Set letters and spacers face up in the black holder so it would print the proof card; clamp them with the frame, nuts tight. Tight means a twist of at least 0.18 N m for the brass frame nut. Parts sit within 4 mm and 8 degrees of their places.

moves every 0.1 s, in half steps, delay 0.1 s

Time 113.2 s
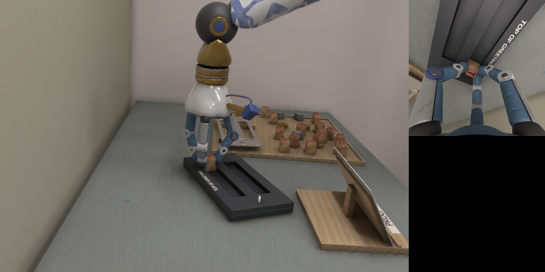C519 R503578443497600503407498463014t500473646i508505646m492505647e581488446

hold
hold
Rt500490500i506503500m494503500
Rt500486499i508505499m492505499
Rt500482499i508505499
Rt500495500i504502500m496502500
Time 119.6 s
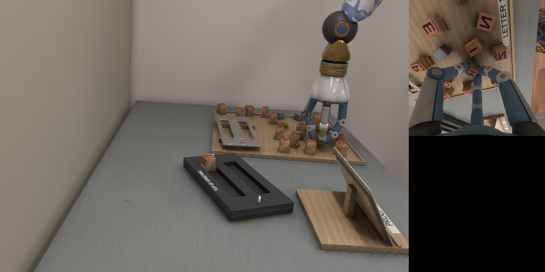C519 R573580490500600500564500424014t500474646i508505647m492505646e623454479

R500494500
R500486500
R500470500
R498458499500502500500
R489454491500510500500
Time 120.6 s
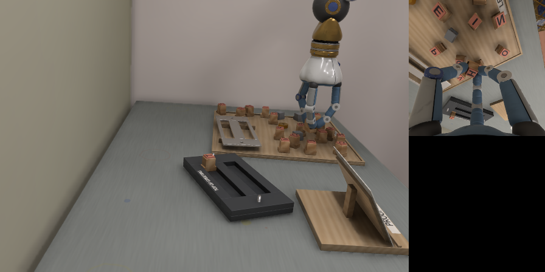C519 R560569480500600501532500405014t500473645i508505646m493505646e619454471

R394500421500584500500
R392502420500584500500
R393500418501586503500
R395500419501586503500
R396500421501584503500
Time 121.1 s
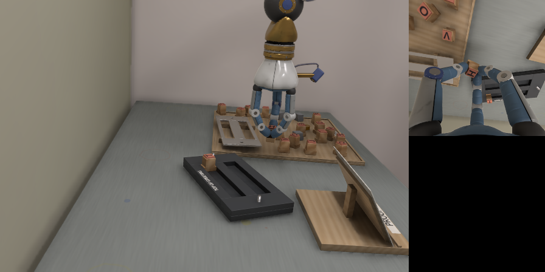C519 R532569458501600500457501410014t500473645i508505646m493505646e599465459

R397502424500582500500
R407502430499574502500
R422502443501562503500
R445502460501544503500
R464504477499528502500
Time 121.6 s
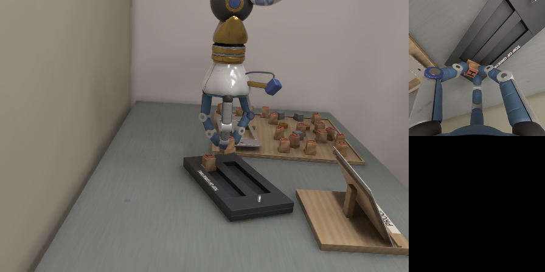C519 R508569440501600500411501454014t500473645i508505646m493505646e584483446

R483502489499514502500
hold
hold
R499500502499500502500
hold
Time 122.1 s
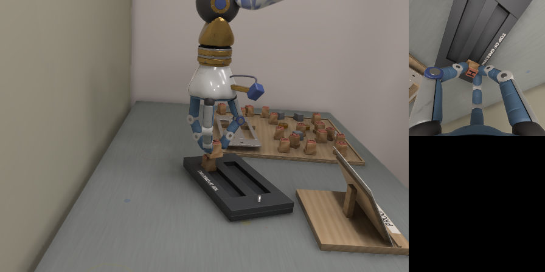C519 R505569438500600500407500463014t500473645i508505646m493505646e583485445

hold
hold
R502498501501500503500
R502500501501502507500
R502506501501502507500
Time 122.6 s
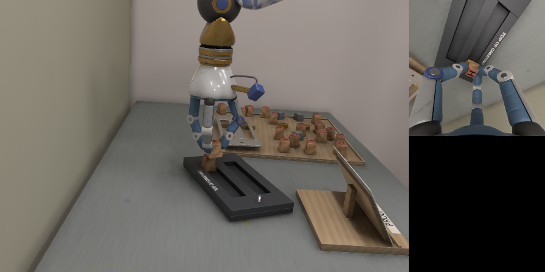C519 R505570438498600500407498463014t500473645i508505646m493505646e584484445

R500512500501502507500
R500520500
R500526500
R499528502
R499526502
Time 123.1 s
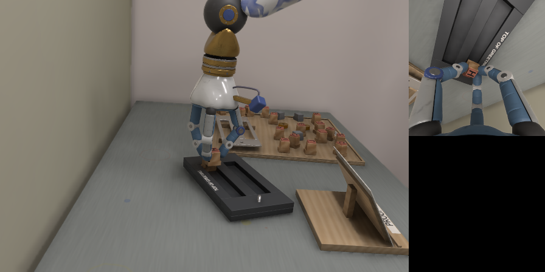C519 R505575438495600501407495464014t500473645i508505646m493505646e584484445

R499518502
R499514502
R500508504
R500502504
R499500504
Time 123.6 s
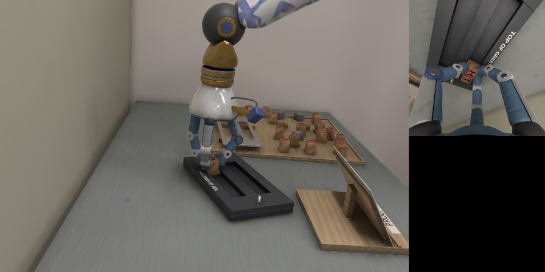C519 R505578438495600501407495464014t500473645i508505646m493505646e583485445

hold
hold
hold
hold
Rt500491500i506503500m495503500
Rt500486500i508505500m492505500
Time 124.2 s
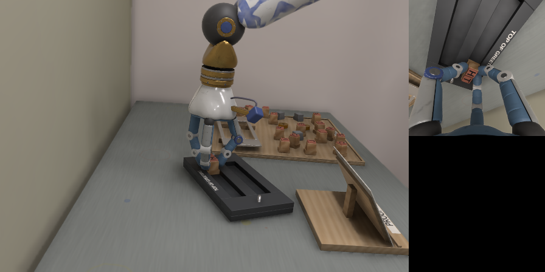C519 R504578439495600501407495464014t500473645i508505646m493505646e583486445

Rt500483499i508505499m492505499
Rt500494500i503502500m496502500
Rt500504501i499499501m500499501
Rt500508501i497498501m502498501
Rt500506501
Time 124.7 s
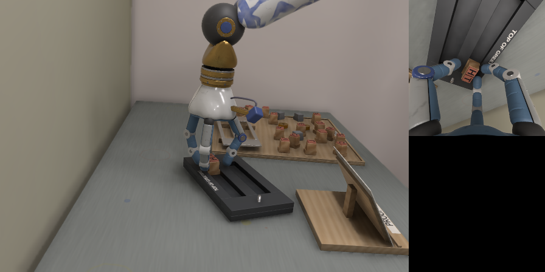C519 R504578439495600501407495464031t500462646i514508646m486508646e583486445

Ri498499500
hold
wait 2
R500496500
R500490500
R500480500
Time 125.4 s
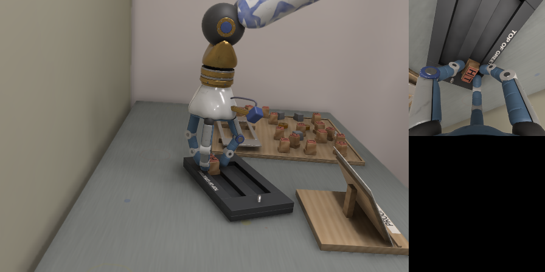C519 R504578439495600501407495464025t500466646i512507647m488507646e583485445

R504472501
R516470513
R534474529500502500500
R560484554499504497500
R583494577499506497500
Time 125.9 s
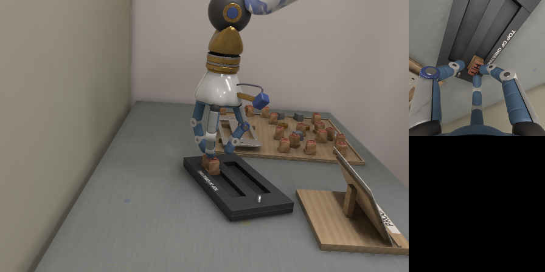C519 R509572443494600501407495465025t500466646i512507647m488507646e589476449

R598498589499506497500
R603498593500506496500
R603498593500508496500
R603500593500508496500
R603500593500506496500
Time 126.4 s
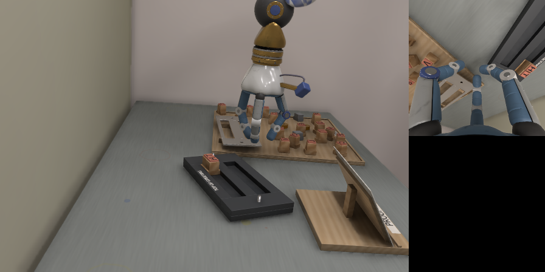C519 R535571467496600500404496471025t500466646i512507647m488507646e604460459

R601498592500506496500
R603498593500508496500
R601500592500508496500
R591502584500506496500
R577502572
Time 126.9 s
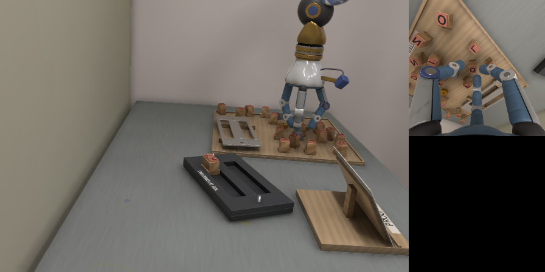C519 R562572491499600500403499477025t500466646i512507647m488507646e618453468

R557504551501504498500
R537506532
R517506518
R506504507501500498500
hold
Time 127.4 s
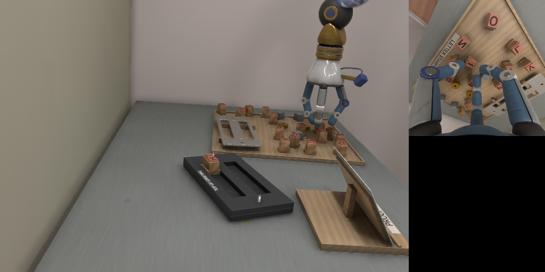C519 R573573501499600500402499479025t500466646i512507647m488507646e621452471

hold
hold
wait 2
R500502500
R500506500
R500514500
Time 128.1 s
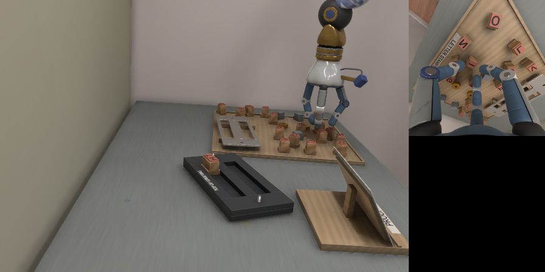C519 R573574501500600500402500479025t500466646i512507647m488507646e621453471

R500524500
R503528499
R500524500
R500516500
R500508500
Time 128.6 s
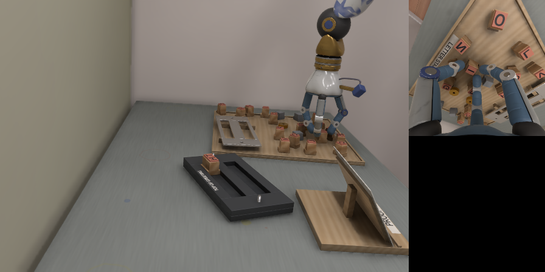C519 R573579501500600500402500479025t500466646i512507647m488507646e617455473

hold
R500500500
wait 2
Rt500508500i496498500m503498500
hold
Rt500506500i497498500
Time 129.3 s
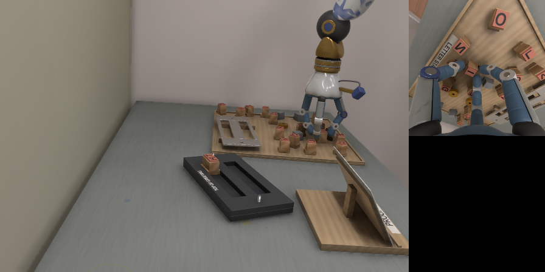C519 R573580501500600500402500479021t500470646i511506647m489507646e617455473

hold
Rt500503500i498498499m503498500
Rt500505500i497497499m504497500
Rt500506499i497496498m505496499
Rt500507498i497496498m504495499
Rt500507497m503495498
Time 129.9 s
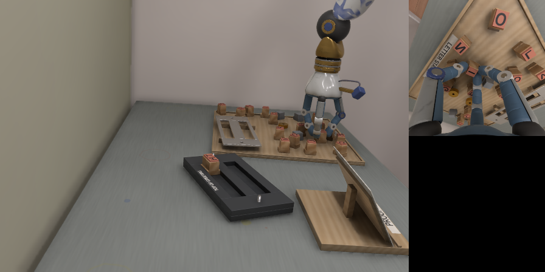C519 R573580501500600500402500479015t500473647i508505647m492505648e617455473

Rt500508496i497496497m502495496
hold
hold
R500494500
R500488500
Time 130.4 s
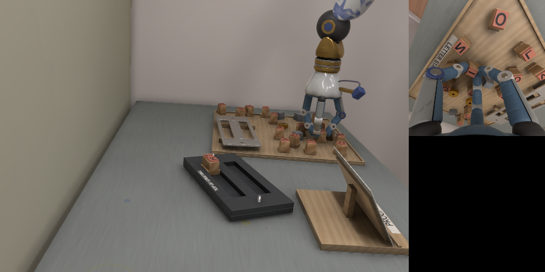C519 R573580501500600500402500479014t500474646i508505646m492505646e617455473

R500472500
R498458499
R493454491500498500500
R480460479
R455474456500496500500
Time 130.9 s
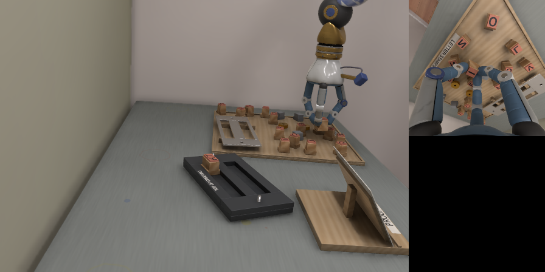C519 R571570499500600500402500478014t500474646i508505646m492505646e622451469

R434488434500496500500
R419498418499494497500
R412500413500494500500
R409500409500494500500
R410500408499494502500
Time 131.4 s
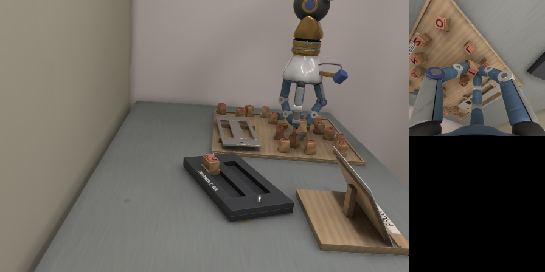C519 R550568478501600500404501473014t500474646i508505646m492505646e612456462

R410500408499492502500
R410500408499492502500
R409500409499494502500
R409500409499494502500
R411500410499494502500
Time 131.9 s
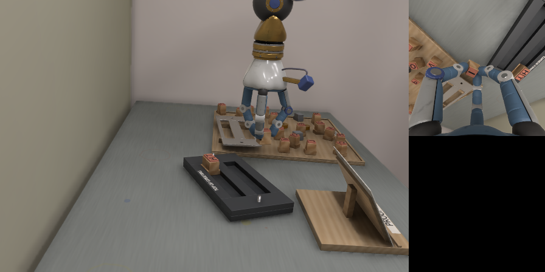C519 R526568454501600500405501467014t500474646i508505646m492505646e597466453

R413500411499494502500
R424502422499494502500
R436504435499494502500
R455502456
R472502474499498502500
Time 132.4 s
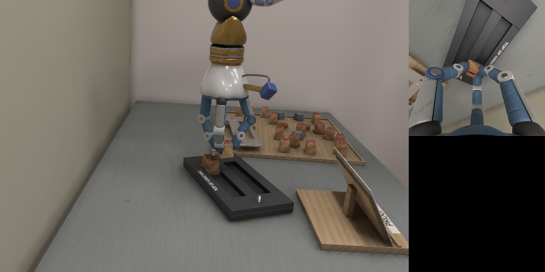C519 R508569435501600500407501463014t500474646i508505646m492505646e585482445

R487502488
hold
hold
R499498502
hold
hold
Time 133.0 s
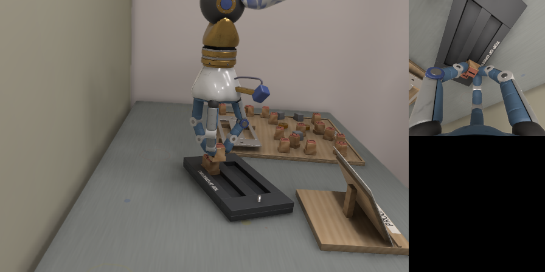C519 R506569433500600500407500463014t500474646i508505646m492505646e584484444

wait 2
R499500502499500497500
R499506504
R499514504499500497500
R502522501
R500528500
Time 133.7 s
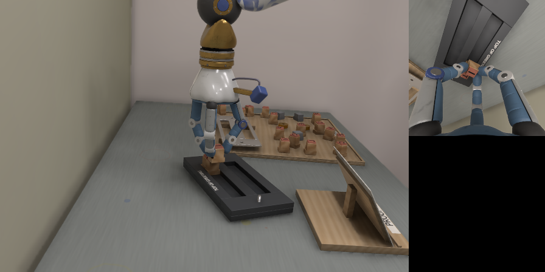C519 R506571434502600499407501463014t500474646i508505646m492505646e583486445

R500528500
R500526500
R501520503
R500514504
R499508504t500500501i502499502m499500502
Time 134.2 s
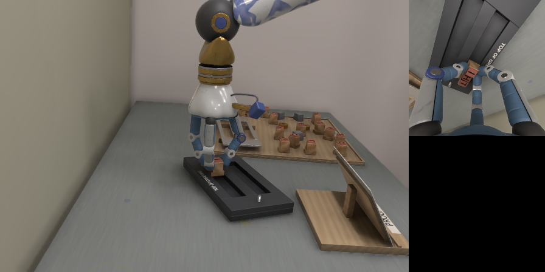C519 R506578434502600499407501463014t500473646i508505646m492505646e581489445

R499502504i503499502m498499502
Rt500501501i503498503m497499503
R499500502t500503499m498498501
Rt500505499i501497500m499497500
Rt500506497i498497497m501497497
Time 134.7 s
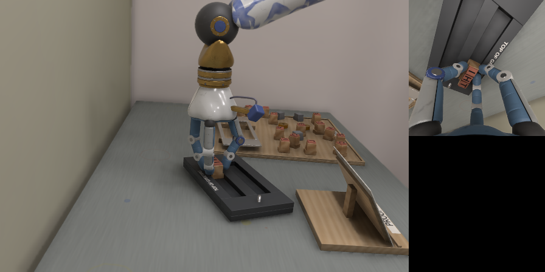C519 R506578435502600499407501463018t500472647i511505649m490505649e581489445

hold
hold
Rt500501500i497499498m503500499
Rt500491500i500502497m502500499
Rt500485499i503504498
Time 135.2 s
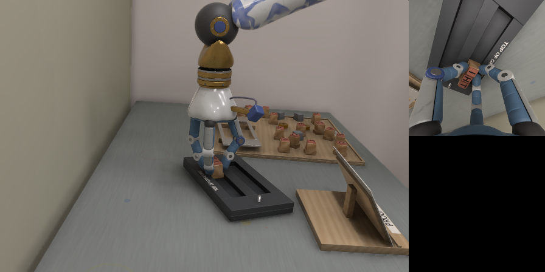C519 R506578435502600499407501463017t500473647i510506647m490506647e581489445

Rt500484498i506504499m501499499
Rt500495499i503501501m499499500
Rt500504501
Rt500507501i499498501m498500501
Rt500506501
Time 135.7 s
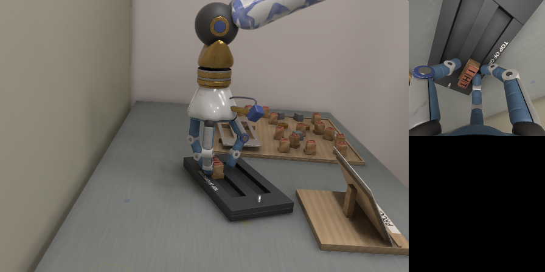C519 R506578435502600499407501463028t500460646i513508646m491505646e581489445

Rt500503500i499499501
hold
hold
hold
R500496500
R500492500
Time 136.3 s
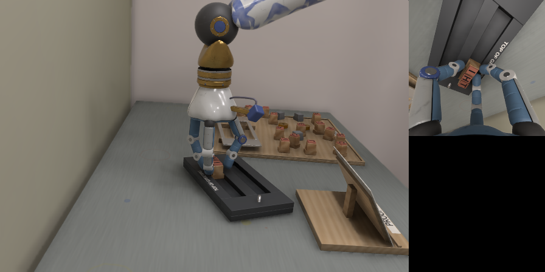C519 R506578435502600499407501463024t500466646i512507647m490505647e581489445

R500482500
R502474501m499501500
R513472510500496500500
R529476520500490500500
R555482540498478499500
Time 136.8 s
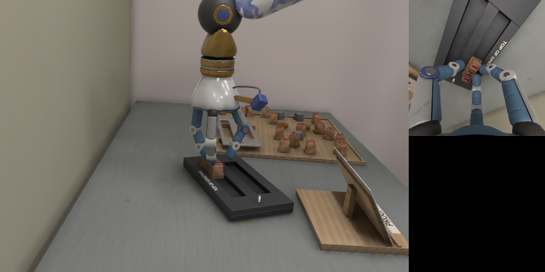C519 R509573437502600499409501460024t500466646i512507647m489506647e584483446

R580490558498468499500
R596496571499462502500
R606498575500458500500m500501500
R607498576500456500500
R607498578500458500500
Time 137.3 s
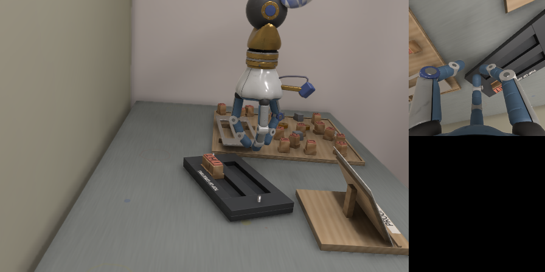C519 R533571455500600499428500431025t500466646i512507647m489507647e600464458

R607500578500458500500
R609500578501458498500
R607500578501458498500
R607498576501456498500
R606498575501458498500
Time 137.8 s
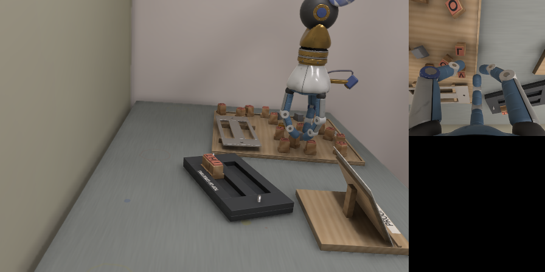C519 R561572475500600500460500408025t500466646i512507647m489507647e619452467

R602500574500460500500
R591502569500464500500
R576502557501468498500
R553504539501478498500
R533506524501486498500
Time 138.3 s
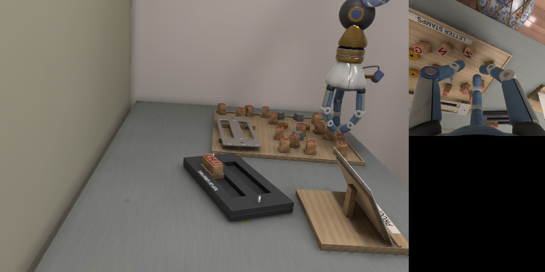C519 R583572491500600500489500401025t500466646i512507647m489507647e632448471

R516504513
hold
R500500500
hold
hold
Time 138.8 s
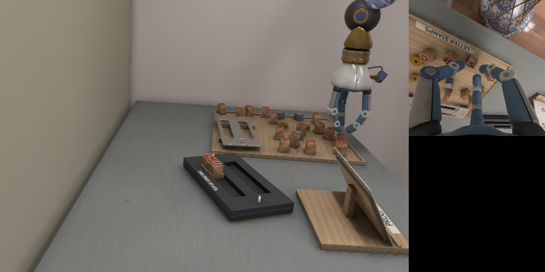C519 R585573493500600500492500400025t500466646i512507647m489507647e633448471

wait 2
R500502500
R500508500
R502516501
R501524503
R499526502
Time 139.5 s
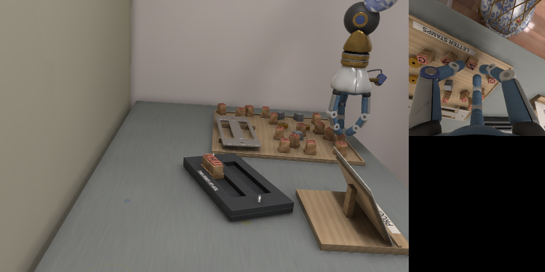C519 R585576493500600500491500400025t500466646i512507647m489507647e631449473

R500524500
R501518498
R500510500
hold
hold
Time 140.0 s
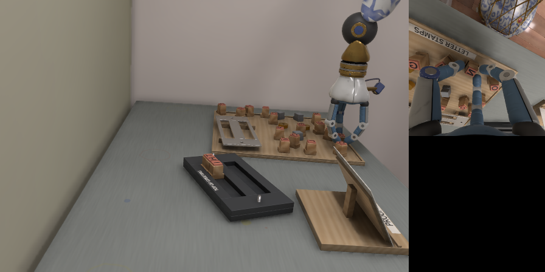C519 R585580493500600500491500400025t500466646i512507647m489507647e628451475

hold
Rt500508501i496498500m503498500
hold
Rt500506500
Rt500503499
Rt500504498i498498498m502498498
Rt500505498i498497498
